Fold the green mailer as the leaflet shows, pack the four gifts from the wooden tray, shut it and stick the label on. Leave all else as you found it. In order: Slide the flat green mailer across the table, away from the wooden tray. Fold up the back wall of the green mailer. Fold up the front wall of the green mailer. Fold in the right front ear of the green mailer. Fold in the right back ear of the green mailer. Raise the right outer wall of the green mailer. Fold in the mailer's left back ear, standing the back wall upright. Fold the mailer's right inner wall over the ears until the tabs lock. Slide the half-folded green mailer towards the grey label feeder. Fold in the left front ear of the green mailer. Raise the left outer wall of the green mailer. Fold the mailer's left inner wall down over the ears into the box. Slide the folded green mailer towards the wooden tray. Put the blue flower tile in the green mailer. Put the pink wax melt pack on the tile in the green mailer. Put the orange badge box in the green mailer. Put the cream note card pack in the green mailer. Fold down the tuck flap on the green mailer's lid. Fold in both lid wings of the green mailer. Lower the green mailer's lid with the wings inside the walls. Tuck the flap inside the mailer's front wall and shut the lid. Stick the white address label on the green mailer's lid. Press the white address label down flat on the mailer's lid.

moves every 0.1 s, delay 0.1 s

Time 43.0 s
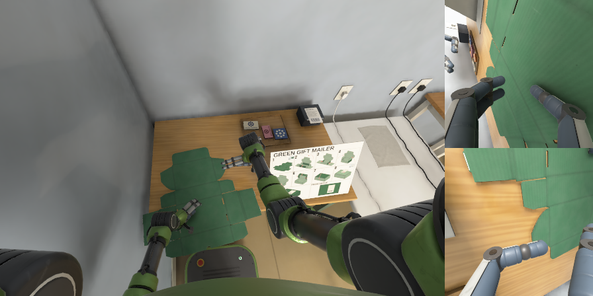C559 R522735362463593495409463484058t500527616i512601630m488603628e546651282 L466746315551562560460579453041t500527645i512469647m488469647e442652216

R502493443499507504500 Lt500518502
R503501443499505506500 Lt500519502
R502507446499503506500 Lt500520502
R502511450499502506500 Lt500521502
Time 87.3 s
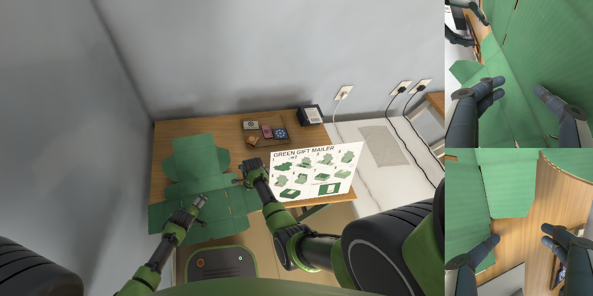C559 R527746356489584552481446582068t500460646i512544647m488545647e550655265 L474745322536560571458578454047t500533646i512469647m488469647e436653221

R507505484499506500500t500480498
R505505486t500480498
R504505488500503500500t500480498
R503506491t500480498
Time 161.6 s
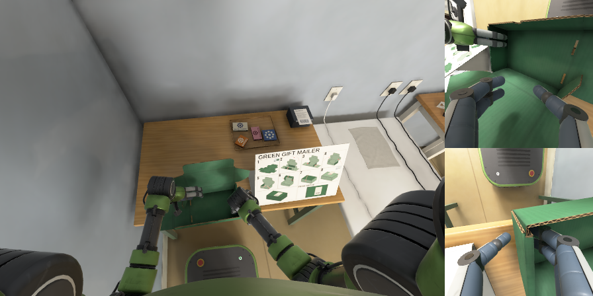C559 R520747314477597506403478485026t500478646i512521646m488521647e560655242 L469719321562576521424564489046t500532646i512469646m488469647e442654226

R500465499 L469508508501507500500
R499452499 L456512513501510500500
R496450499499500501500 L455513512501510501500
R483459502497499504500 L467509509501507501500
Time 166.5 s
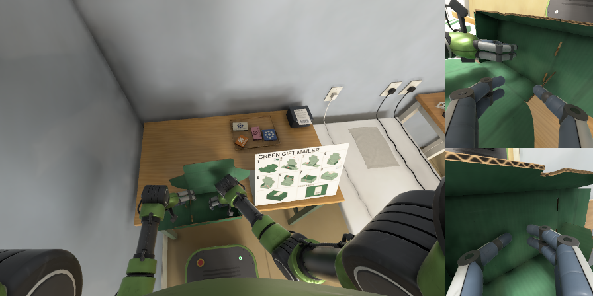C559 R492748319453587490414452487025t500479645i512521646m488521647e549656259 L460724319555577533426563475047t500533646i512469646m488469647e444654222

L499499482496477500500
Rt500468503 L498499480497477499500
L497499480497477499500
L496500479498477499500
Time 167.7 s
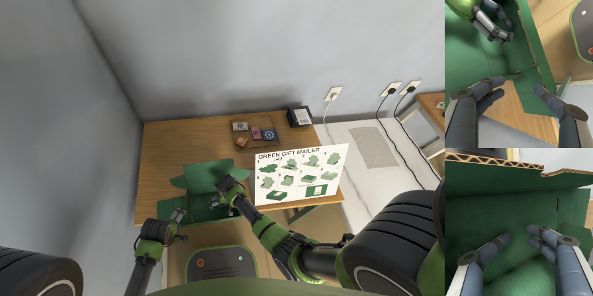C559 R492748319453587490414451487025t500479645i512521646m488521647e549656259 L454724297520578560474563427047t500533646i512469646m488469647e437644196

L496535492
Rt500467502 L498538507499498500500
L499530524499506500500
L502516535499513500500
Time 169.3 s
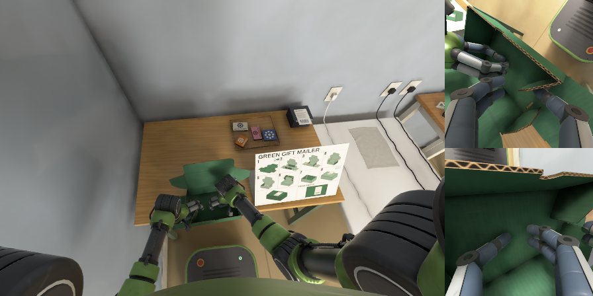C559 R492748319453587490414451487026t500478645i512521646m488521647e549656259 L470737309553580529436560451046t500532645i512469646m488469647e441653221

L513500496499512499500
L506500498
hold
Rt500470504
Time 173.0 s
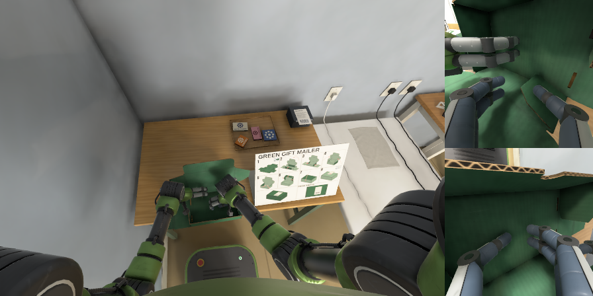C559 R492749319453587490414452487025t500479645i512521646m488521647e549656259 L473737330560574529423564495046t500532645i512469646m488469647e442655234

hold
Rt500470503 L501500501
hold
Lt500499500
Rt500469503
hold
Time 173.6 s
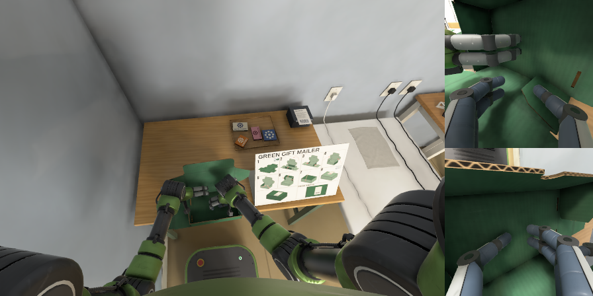C559 R492749319453587490414451487025t500479645i512521646m488521647e549656259 L474737330560574529423564495046t500532646i512469646m488469647e442656235

Lt500499499
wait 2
L489493490498501500500
L477485480497501500500
L466474477495501500500
L462468479494500500500
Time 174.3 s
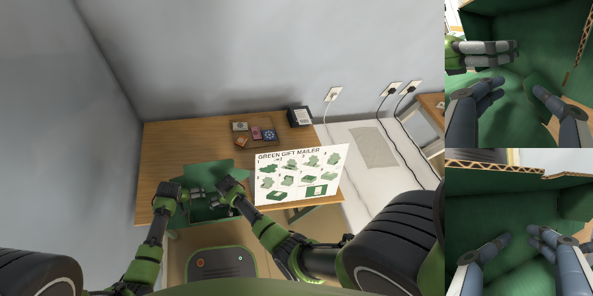C559 R492749318453587490414451487025t500479645i512521646m488521647e549656259 L469734326561575527423564495046t500532645i512469646m488469647e442655232

L461475473493499499500
L462488462491498499500
L462501454490497499500
L462509451490497500500
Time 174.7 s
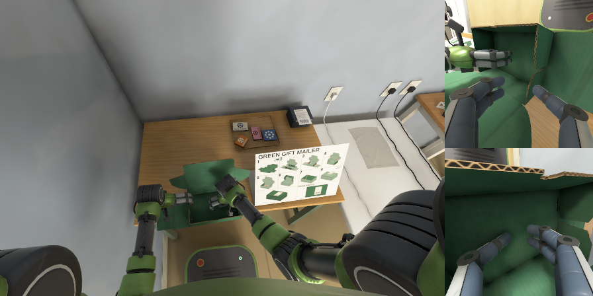C559 R492748319453587490414451487025t500479645i512521646m488521647e549656259 L458726318561576522424564489046t500532645i512469646m488469647e445654224

L461516453492496500500
L460523456494496500500
L459528459
L459532462498497501500
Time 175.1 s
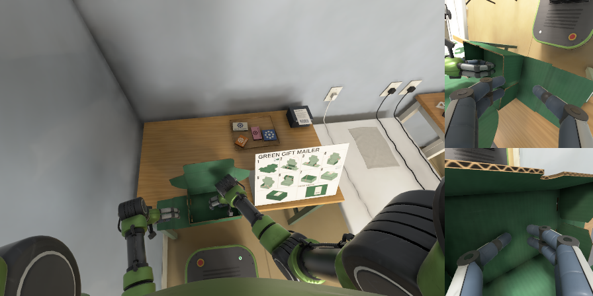C559 R492748319453587490414451487025t500479645i512521646m488521647e549656259 L443732300561577518426564479046t500532645i512469646m488469647e452652218

L464536469499497501500
L471540476
L482542487
L492541497
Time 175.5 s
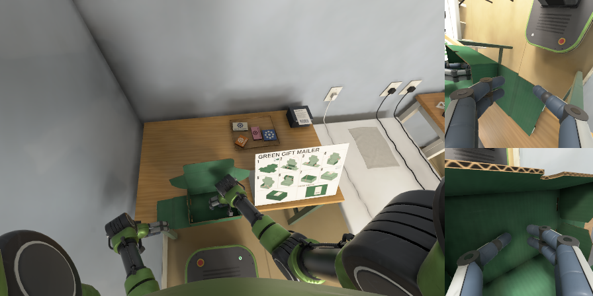C559 R492748319452587490414451487025t500479645i512521646m488521647e549656259 L431744289561577519427564477046t500532645i512469646m488469647e459652222

L502529510
L508516519
L508506518
L505502511
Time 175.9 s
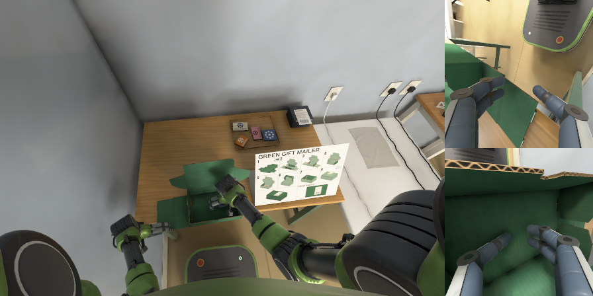C559 R492748319453587490414452487025t500479645i512521646m488521647e549656259 L431752291560577519426563477046t500532645i512469646m488469647e455654227

L502500505
hold
hold
hold
L500489502t500506501i500494501m500494500
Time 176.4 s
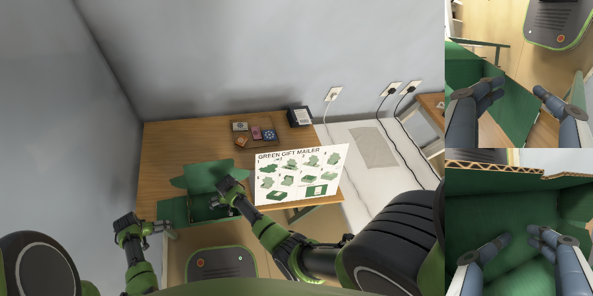C559 R492748319453587490414452487025t500479645i512521646m488521647e549656259 L432753293560578519426563477046t500532645i512469646m488469647e454654227

L500478504
L502468509500501501500t500506500
L505464515500503501500
L510459520500505501500
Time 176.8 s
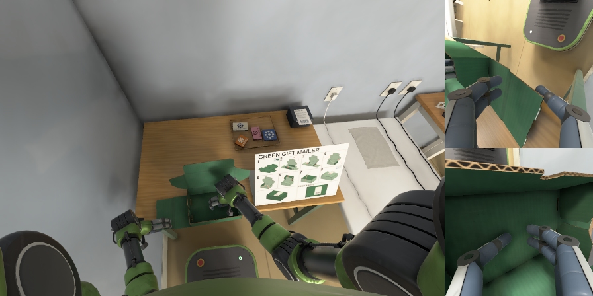C559 R492748319453587490414452487025t500479645i512521646m488521647e549656259 L432747294560578519426563477056t500537646i512464647m488464647e455654225

L516456522500506500500
L523454522500507499500
L529454521500507498500t500499500
L535457520500507498500
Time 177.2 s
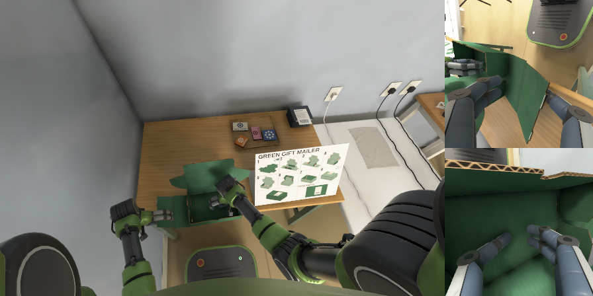C559 R492748319453587490414452487025t500479645i512521646m488521647e549656259 L436733301560579515424562481059t500540645i512464647m488463647e453653222

L541461519500506497500t500498500
L545469516500505497500
L547475514501504496500t500497500
L547482511501502496500
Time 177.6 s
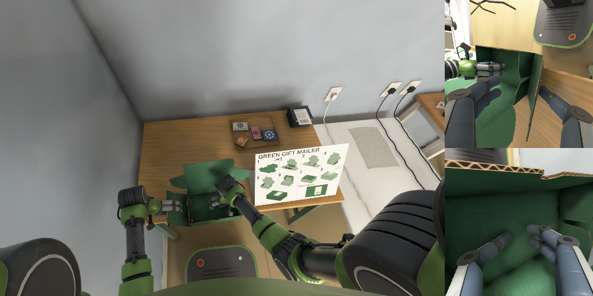C559 R492748319453587490414452487025t500479645i512521646m488521647e549656259 L449719307563577511424563487059t500539646i512464647m488463647e449653221

L545487509501501496500
L533492506
L515497503
L488502500
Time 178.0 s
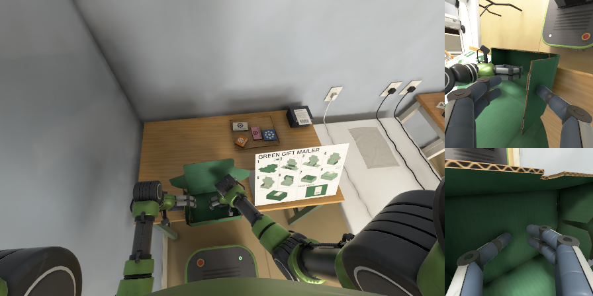C559 R492748319453587490414452487025t500479645i512521646m488521647e549656259 L463714310565575510426566489058t500538646i512464647m488463647e444653221

L466507497
L452510495498500502500
L447511494497499504500
L446511494495499507500
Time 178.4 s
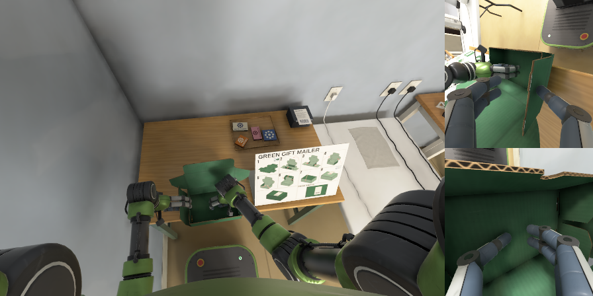C559 R492748319453587490414451487025t500479645i512521646m488521647e549656259 L456715309566575510426567489057t500537646i512464647m488463647e447653221

L445511494495499509500
L445511494494499510500t500501500
L445511494494499510500
L445511494493499511500
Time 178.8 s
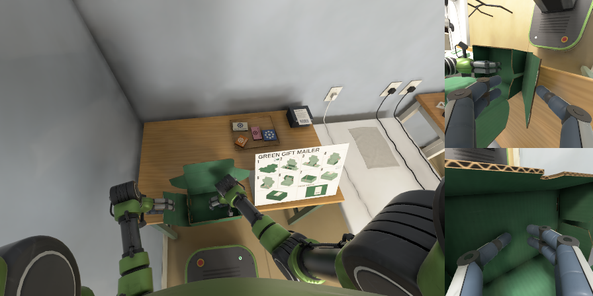C559 R492748319453587490414451487025t500479645i512521646m488521647e549656259 L437719306559580507421560485057t500537646i512464647m488463647e450654226

L448511494494499510500
L463508496495499508500
hold
L494502500
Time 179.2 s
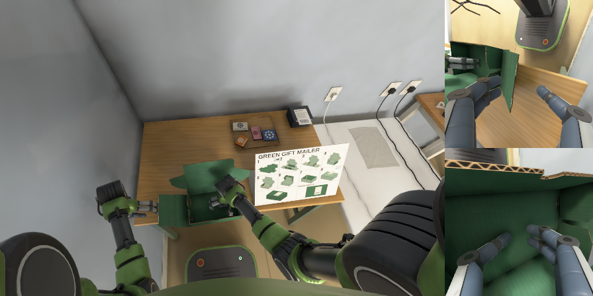C559 R492748319453587490414452487025t500479645i512521646m488521647e549656259 L420722304551586502416550480058t500538645i512464647m488463647e449655232

hold
hold
hold
hold
hold
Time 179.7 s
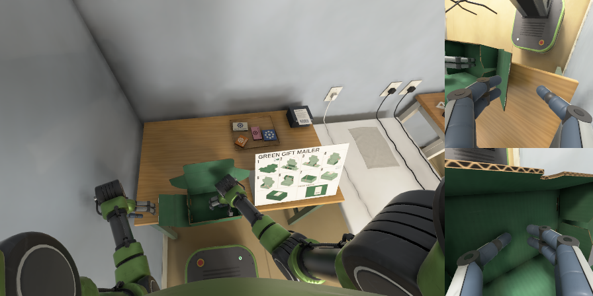C559 R492748319453587490414452487025t500479645i512521646m488521647e549656259 L418723304549587501415548479058t500538645i512464647m488463647e449655233

L502500502
hold
hold
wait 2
L494518497499495504500
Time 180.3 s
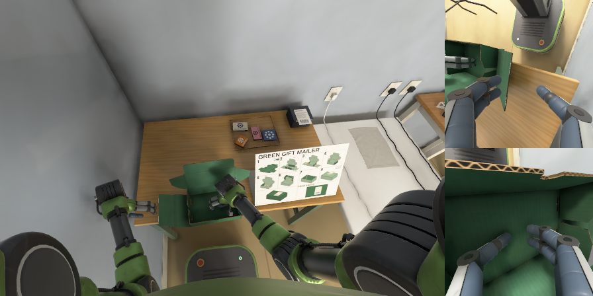C559 R492748319453587490414452487025t500479645i512521646m488521647e549656259 L418723304549587501415548479058t500538645i512464647m488463647e449655233

L490534494498489508500
L499540495498489508500
L515532500498493505500
L530510505500501498500
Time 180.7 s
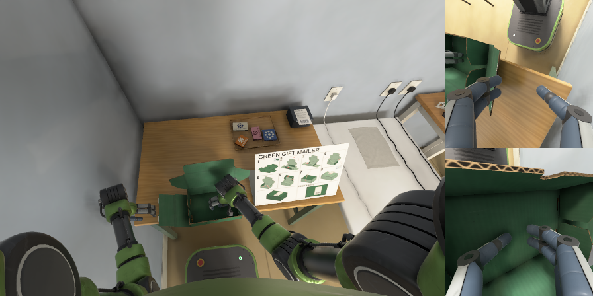C559 R492748319453587490414452487025t500479645i512521646m488521647e549656259 L416731302544590504414543471058t500538645i512464647m488463647e449655233

L538489509501507493500
Rt500470503 L544478510501512488500
L546475512501514486500i500498499
L547480512501513485500
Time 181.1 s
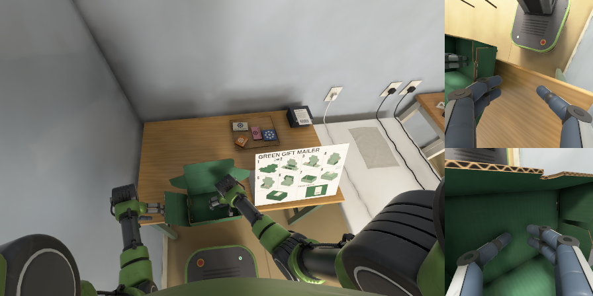C559 R492748319453587490414452487025t500479645i512521646m488521647e549656259 L427731304548588502415547475057t500538645i512464647m488463647e448655231

L548486512501511485500
L549493511501508486500
L548499510501505487500
L546505509501502490500i500501501
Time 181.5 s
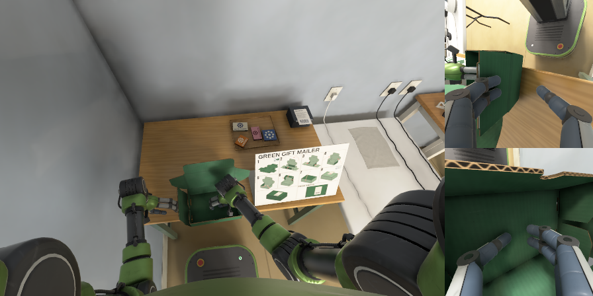C559 R492748319453587490414452487025t500479645i512521646m488521647e549656259 L444725308562578495422561487058t500538645i512462646m488464647e446655232

L543511508500501493500m500499500
L539519506500500500500
L534525505500499506500
L526529504500498513500m500496501
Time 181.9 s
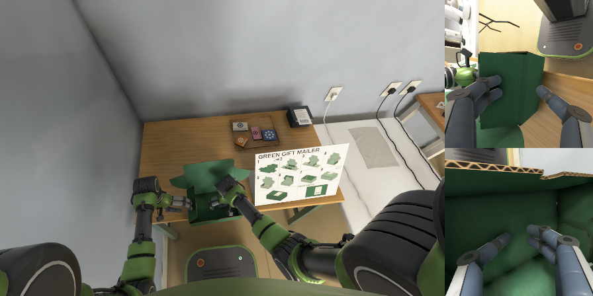C559 R492748319453587490414452487025t500479645i512521646m488521647e549656259 L458728310568573494427568489057t500538645i512463647m488465646e445655233

L518529503500498517500
L511521502500499514500
hold
Rt500471504
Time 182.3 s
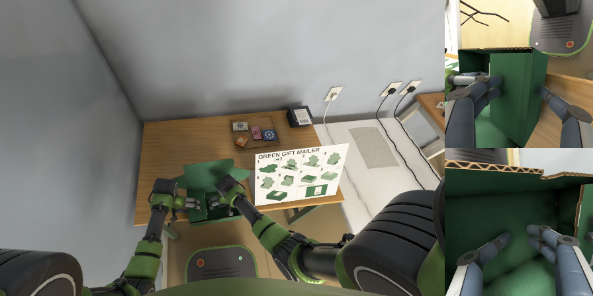C559 R492748319453587490414452487025t500479645i512521646m488521647e549656259 L465737311556583495418555488059t500539645i512463647m488461647e443656234

hold
hold
L500497501501499499500i500504500
L500493500502498499500i500505500
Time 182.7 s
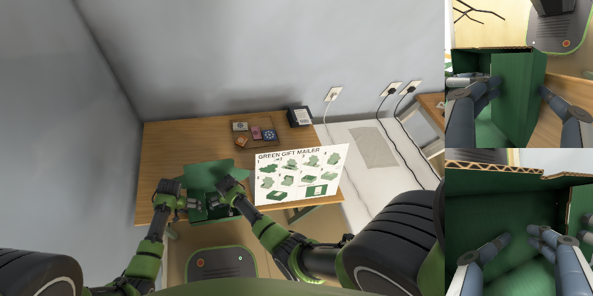C559 R492748319453587490414452487025t500479645i512521646m488521647e549656259 L465738311554584496416553488060t500539645i512463647m488461647e443656235

L500495498503497502500i500506500
L501499497502497506500t500494499i500504499m500504499
L501504497502498510500i500504499m500505499
L501506497502498512500
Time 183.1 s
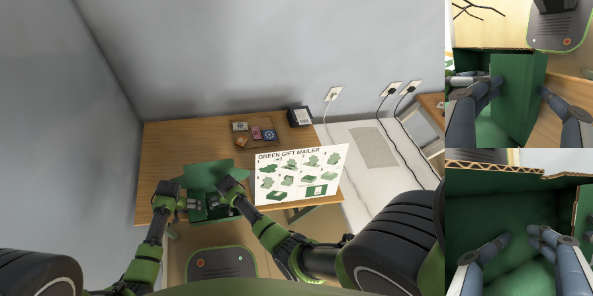C559 R492748319453587490414452487025t500479645i512521646m488521647e549656259 L465737311552585500416552487058t500539645i512466647m488462647e442655232

L501508497502498514500t500494500i500506499m500504500
Rt500470503 L501509497502498515500i500506499m500504500
L501510497502498515500t500496500i500507499m500504500
L501511497502499515500t500496500i500507500m500504500
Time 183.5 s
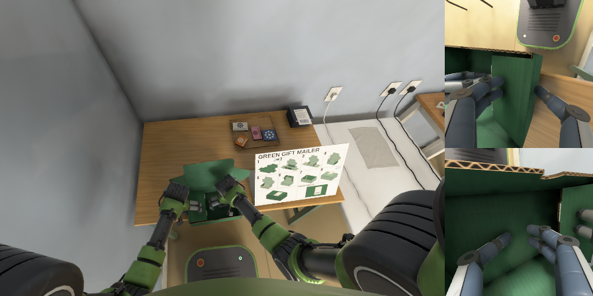C559 R492748319453587490414452487025t500479645i512521646m488521647e549656259 L465739310539592503409539486049t500533645i512468646m488467646e441655231

L501512497502499514500i500507500m500504500
L500512497502499513500t500496500m500504500
L499512497502499511500t500496500i500505500m500504500
L498511497502499510500t500495500i500505500
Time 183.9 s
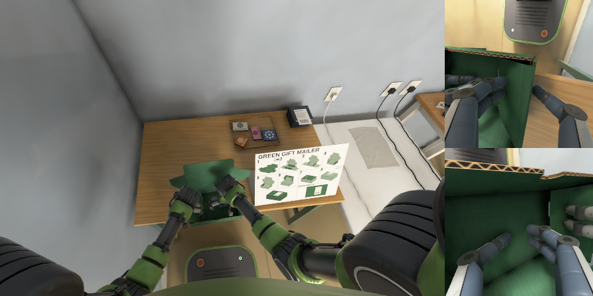C559 R492749319453587490414451487025t500479645i512521646m488521647e549656259 L465742309523597506404524485041t500530645i512473646m488471646e440655233

L498511497503500509500t500496499m500503499
L498511497503500509500t500496499i500505499m500503499
L498509496503500508500t500497499i500506499m500504499
L498507497503499507500t500497499
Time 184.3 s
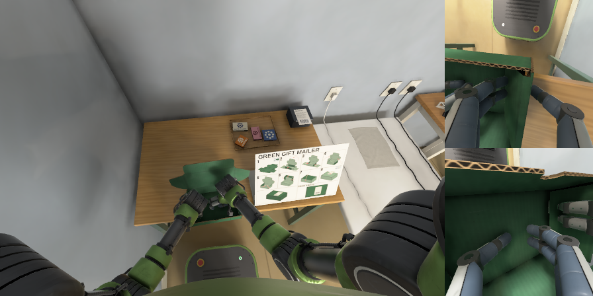C559 R492748319453587490414451487025t500479645i512521646m488521647e549656259 L464746307512599509402514485033t500525644i512475646m488474646e439655234

L497505496503499507500t500497499i500506499m500503500
L497504497503500506500t500496499i500506499m500504500
L498503498502500504500t500496499i500507499
Lt500495499i500508499m500505499
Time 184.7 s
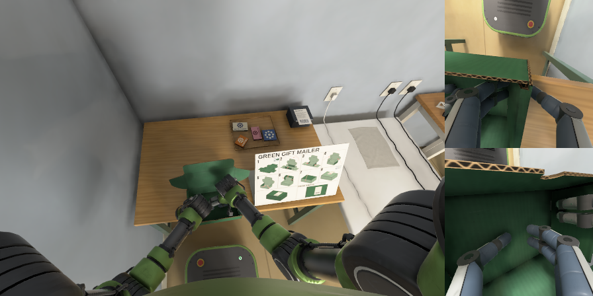C559 R492749319452587490414451487025t500479645i512521646m488521647e549656259 L463747306504599513401506484027t500521643i512478646m488477645e439655234

Lt500495499i500509499m500506499
Lt500495499i500510498
R500500501500500500500 L500500501500500500500t500495499i500511498m500507499
Rt500469503 Lt500494498m500507498
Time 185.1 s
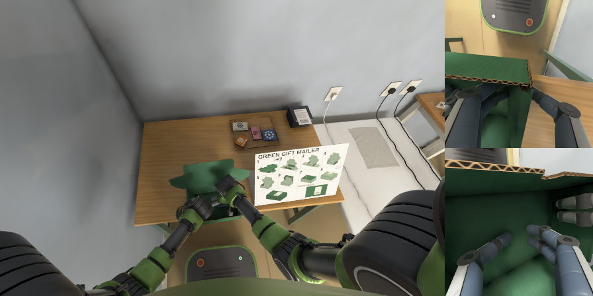C559 R492749319452587490414451487025t500479645i512521646m488521647e549656259 L463747306503599514401505484023t500518643i512478646m488478646e438655234

Li500512497m500508498
Rt500475502 Lt500492498
Rt500478502 Lt500490496i500514496m500509497
Rt500480502 Lt500489496m500510497
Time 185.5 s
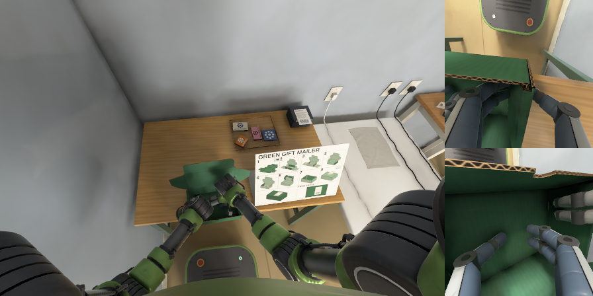C559 R491747319452587490414451487033t500471647i512521646m488521647e549656258 L463747306503599514401505484021t500518643i512480646m488480646e439655234

R503508498t500482502 L499502500t500488496i500514496
R504514497499500500500t500484502 L497503498500500501500t500487496i500515496m500511497
R505518495t500485502 L496505497499500503500t500486495
Rt500485502 L496505497499500507500i500516495m500512496
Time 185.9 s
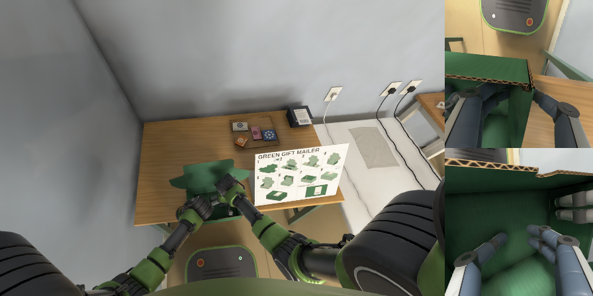C559 R492747319453588490413452487031t500473646i512521646m488521647e549656259 L462747306503599515401505484020t500517643i512480646m488480646e438655234

Rt500484503 L496506497498500509500t500486494i500518494m500513495
hold
Rt500481504 Lt500484493i500519494m500514496
hold
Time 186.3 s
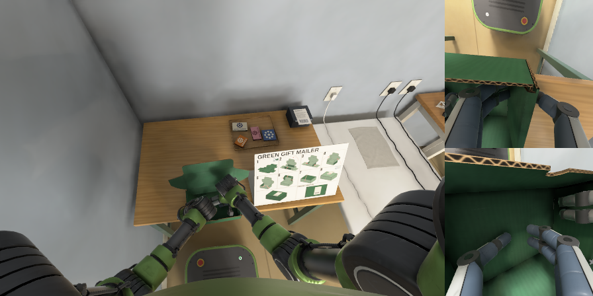C559 R492749319453588491413452486025t500479645i512521646m488521647e548656258 L462747306496599514401498484020t500517643i512480645m488481645e438656236

Rt500479504 Lt500482492i500520494m500515496
hold
L495506497499501501500t500481491i500521493m500516495
Rt500478504 L494505497500501497500
L494505497500500493500t500479490i500522493m500517494
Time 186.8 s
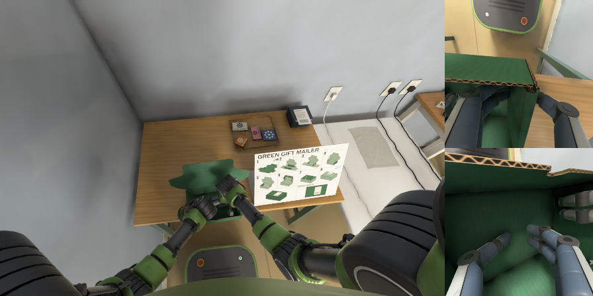C559 R492748319453588491413452486025t500479645i512521646m488521647e548656258 L462747306496599514401498484020t500517643i512480645m488481645e439656236

L493505497500500491500
L493504497501500490500t500479489i500523492m500518493
Rt500477504 L494504497501500489500
L495503497501500489500
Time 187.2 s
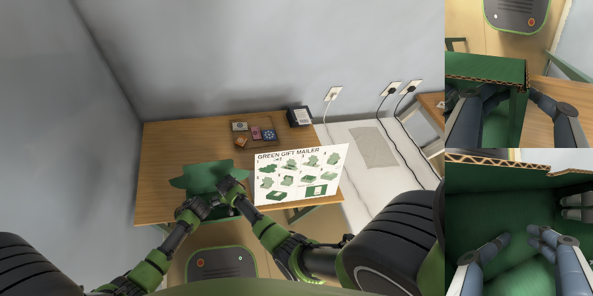C559 R493748319453588491413452486025t500479645i512521646m488521647e549656258 L461748306507599515402510484015t500514642i512482645m488482645e437655232

L496502497501500489500
L497501497501500490500t500482492i500520492m500516494
Rt500477504 L498500498501500493500
Li500516494m500513496
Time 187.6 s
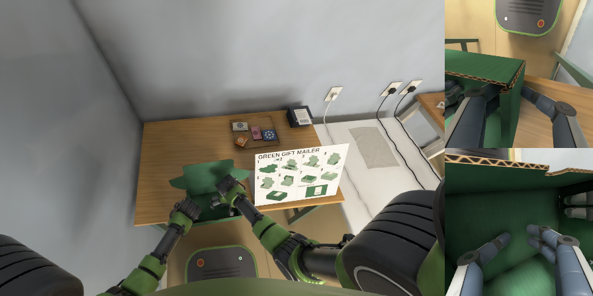C559 R493748319454588491413453486026t500478645i512521646m488521647e549656258 L461748305519597517404522484004t500509640i512489644m488488643e437654227

L500500499t500484493m500514495
Li500517493
Lt500483492i500518492m500515494
hold
R499511495
R499508495
R499505495
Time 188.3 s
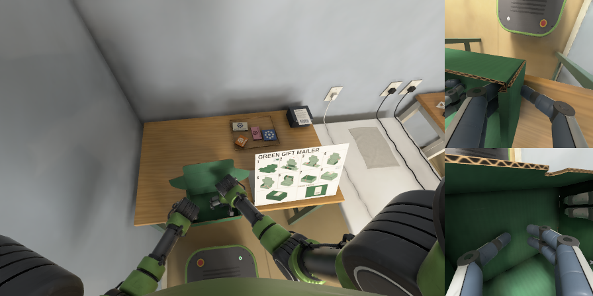C559 R493748319453588491413453486026t500478645i512521646m488521647e549656258 L461748305521596517404523484003t500509641i512489645m488489644e437654226

R499502495
R497492496498499502500
R495478497498500504500t500481503
R486466500499500509500t500485502
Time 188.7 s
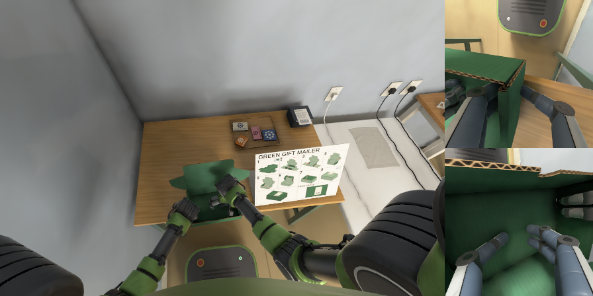C559 R492747318453588490413452486032t500472648i512521646m488521647e550656257 L461748305521596517404524484003t500509641i512489645m488488645e437654225

R474458505501500515500t500500499
R464457507502500520500t500516497 Lt500483492i500519491m500516493
R459459508502500522500t500518496
R455467506501500520500t500514497
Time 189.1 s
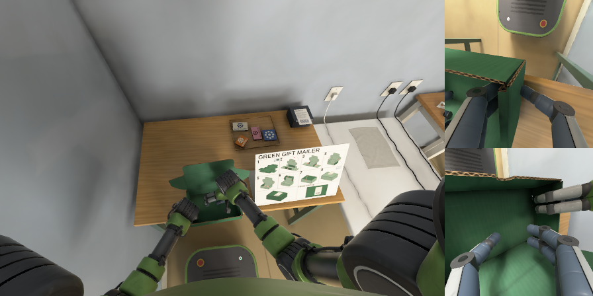C559 R485735319441580490421440486041t500463648i512521646m488521647e552656255 L461748305521596517404524484003t500509641i512489645m488488645e437654225

R451477503500500517500
R448486499499499514500
R447492497499499512500t500502500
R458496498499500509500
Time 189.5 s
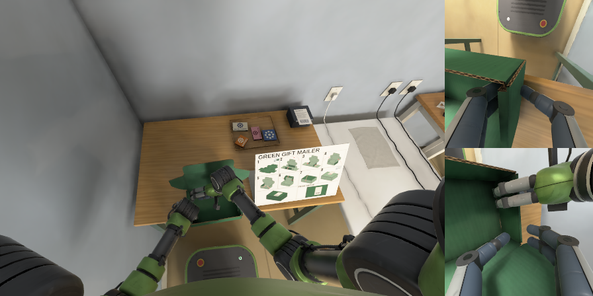C559 R468725321426566490435425486027t500477645i512521646m488521647e550656257 L461748305521596517404524484003t500509641i512489645m488488645e437654225

R476498498
R491499498
hold
hold
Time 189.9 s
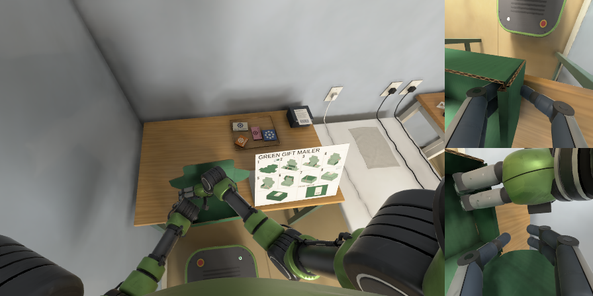C559 R458724320421560490441420487026t500478646i512521646m488521647e546655260 L461748305521596517404524484003t500509641i512489645m488488645e437654225

R501507499
R501513499 Lt500488495i500517492m500513494
R500516499 Lt500491497i500514494m500510496
R499513499 Lt500494499i500512495m500508497
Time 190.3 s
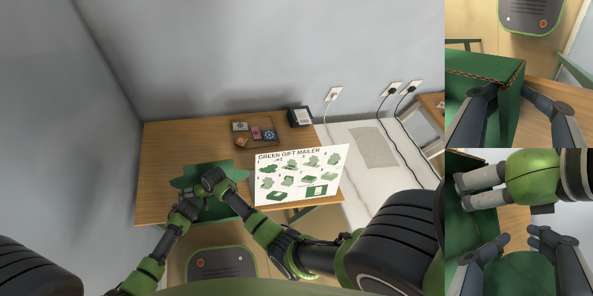C559 R457726320421560490441420487026t500478646i512521646m488521647e546655261 L461748305521596517404524484003t500509641i512489645m488488645e437654225

R499511499 Lt500495499i500511495m500507497
R499510498t500497501 Lt500496499i500510496m500506498
R499509498t500494502 Lt500496499i500509496m500505498
Rt500491503 L501501499t500497499m500504498
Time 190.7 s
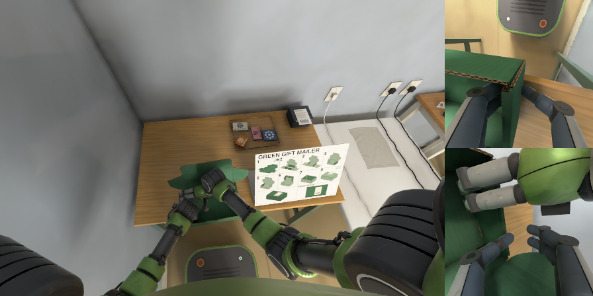C559 R457729321421560490441420487019t500485643i512521646m488521647e545655262 L461748305521596517404523484005t500510642i512489645m488488645e437654225

Rt500488503 Li500508497
Rt500485504 Lt500496499i500507497m500503499
Rt500483504 Lt500495499i500508497
Rt500481505
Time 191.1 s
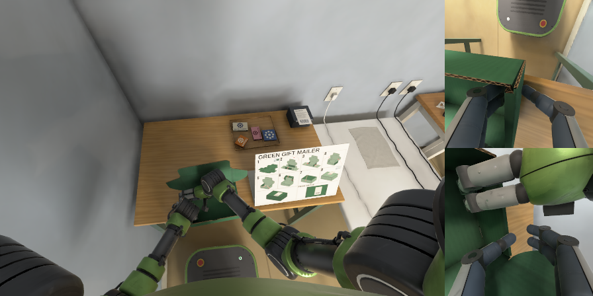C559 R457730321421560490441420487017t500487642i512521646m488521647e545655262 L461748305521596517404523484005t500511642i512490645m488489645e437654225

Rt500479505
Rt500478505
R501503499t500469504i500507500m500508500 Lt500493497i500509496m500505498
R501499499t500457501i500516500m500516500 Lt500492497i500510496m500506498
